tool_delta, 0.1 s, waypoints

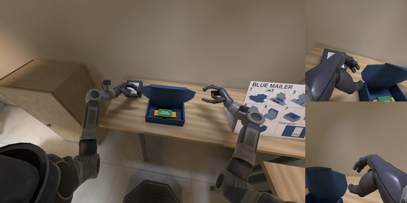R 294 461 455, -82 40 41, 19 -49 85, 42, tips 15 19 124, 23 76 126, 6 76 125, -10 41 66, -21 39 59. L -100 490 504, 89 46 2, 1 3 -100, 31, tips 15 -24 124, 24 -70 125, 6 -70 125, -10 -40 66, -22 -39 60. Base. Camera 630, 0 75 66, 100 0 0

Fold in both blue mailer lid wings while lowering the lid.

R495499503502503517495t500506499i500497499m500496499r500500499l500500499 L505480498501514496499t500500500i500501500m500501500r500500500l500500500 B500500500
